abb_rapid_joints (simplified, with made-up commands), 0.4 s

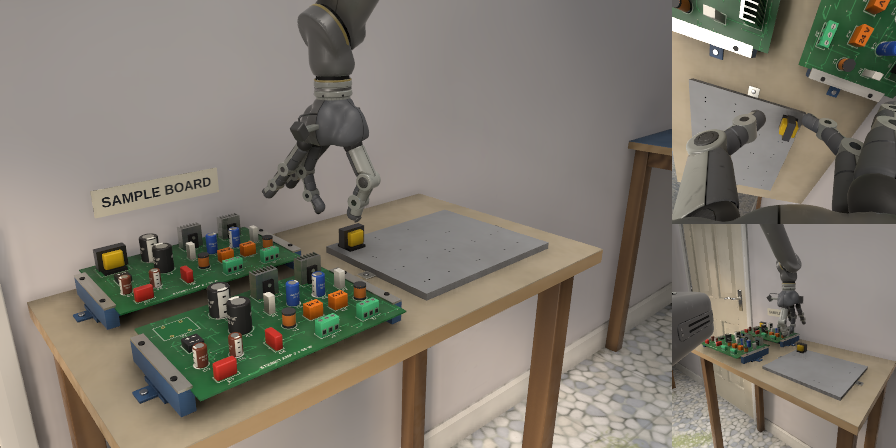R joints 18 47 -10 91 -2 50 -22, 601 -256 100, 0 0 -100, 91 -42 -1, 50, tips 0 -37 176, 30 122 159, 0 35 178, -30 125 157. Torso joints 850. Base. Camera 395 658 404, 21 -92 -34, -98 -21 -2
MoveAbsJ [18.2,46.9,-9.9,91.4,-2.3,50.1,-21.6], v10, fine, tool0;
g_MoveTo 49.7;
Set_thumb [0.0,-37.5,176.0];
Set_index [30.3,122.4,159.1];
Set_middle [0.0,35.5,178.1];
Set_ring [-30.3,124.9,156.8];
Set_torso [850.0];
Set_base [0.0,0.0,0.0];

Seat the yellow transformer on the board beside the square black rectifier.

MoveAbsJ [21.8,52.6,-12.7,87.6,2.4,48.3,-14.3], v200, fine, tool0;
g_MoveTo 49.6;
Set_thumb [0.0,-37.7,175.9];
Set_index [30.3,124.5,157.1];
Set_middle [0.0,35.9,178.0];
Set_ring [-30.3,124.8,156.9];
Set_base [0.2,0.0,0.0];
